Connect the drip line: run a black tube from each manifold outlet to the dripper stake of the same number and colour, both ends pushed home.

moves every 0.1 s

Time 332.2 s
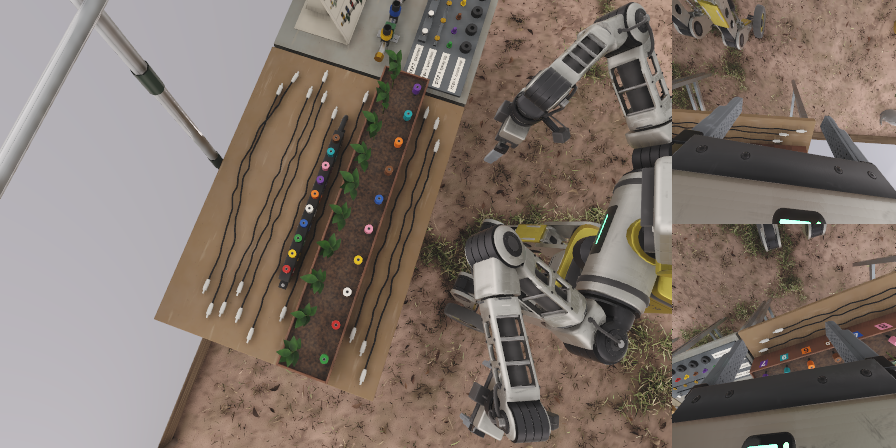C578 R595721343500600500452500412110e649684388 L573728202500600500452500412110e573688272

hold
R500497500 L500497500
R500491500e500491500 L500491500e500491500
R500483500e500482500 L500483500e500482500
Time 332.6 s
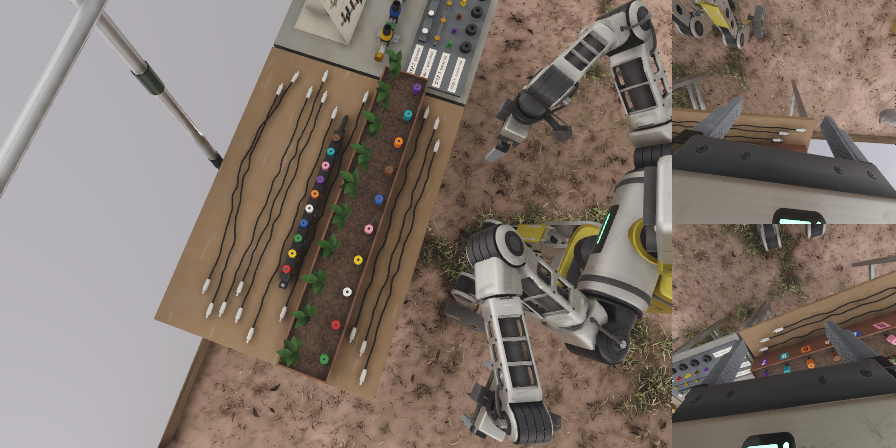C578 R595718343500600500453500412110e649683388 L573724202500600500452500412110e574686272

R500477500e500478500 L500477500e500477500
R500474500e500477499 L500474500e500477499
R500477500e500478499 L500477500e500479500
R500480500e500480500 L500480500e500480500
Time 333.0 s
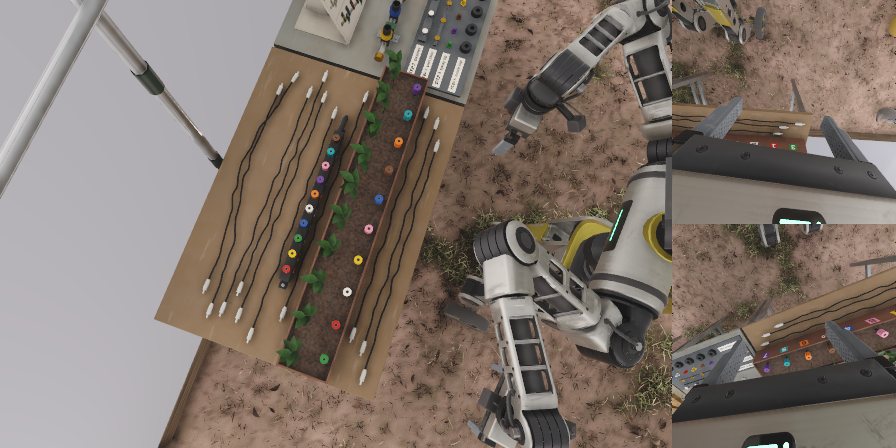C578 R595707343500600500452500412110e649673388 L573714202500600500453500412110e574676272

R500483500e500481501 L500483500e500481500
R500488500e500484502 L500488500e499485501
Le499494501
hold
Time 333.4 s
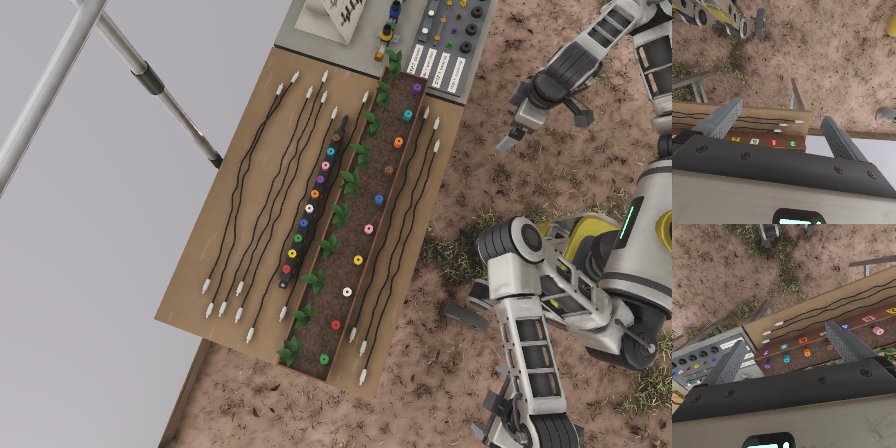C578 R595703343500600500453500412110e648666388 L573710202500600500453500412110e573670272

hold
hold
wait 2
L500499499
L501498498499501499500
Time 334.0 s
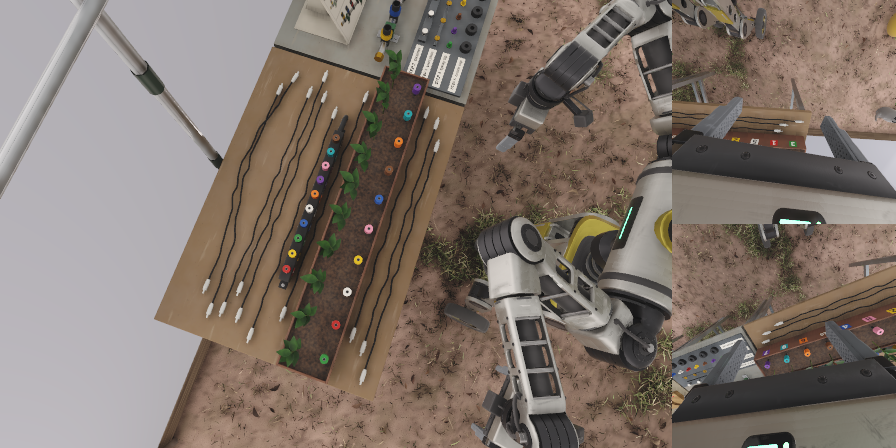C578 R595703343500600500452500412110e648667388 L573710201500600500452500412110e573670272

L502496496497503499500e497506499
L502494494496504498500e494511498
L502493492495504497500e493513496
L504491490494505496500e492514495
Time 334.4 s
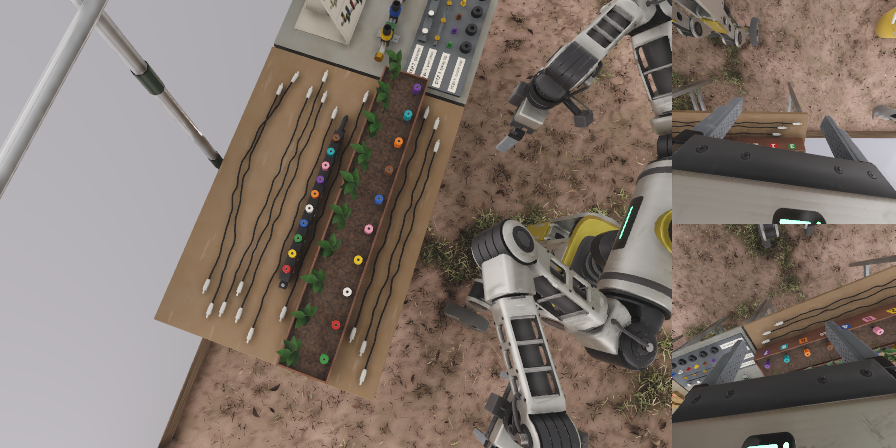C578 R595703343500600500452500412110e648667388 L574707199503600494448496415110e571674271

L505488488492507495500e491517494
L507485487491507494500e490519492
L510482486490506491500e489521489
L513479484488506489500e488523485
